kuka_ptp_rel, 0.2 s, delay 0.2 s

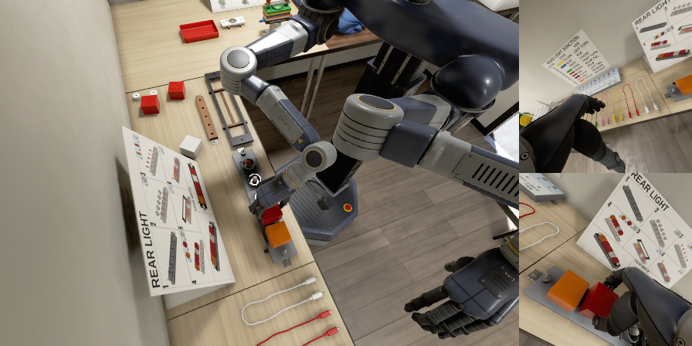R joints -8 85 -100 82 51 -92 110, 473 90 79, 0 0 -100, 96 -29 0, 52, tips 15 14 124, 23 81 125, 6 81 125, -10 43 56, -22 42 51. L joints -5 110 74 101 -75 -106 -92, 401 439 299, 0 0 -100, -100 0 0, 96, tips 15 12 123, 21 -106 124, 4 -106 125, -13 -107 122, -28 -104 102. Torso joints 540. Base. Camera 693 272 792, -33 -36 -87, -79 61 4

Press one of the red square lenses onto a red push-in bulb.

R: PTP_REL {A1 0.57, A2 -1.11, A3 0.26, A4 -1.04, A5 0.31, A6 1.51, A7 -1.19}
R: GRIP(37.6)
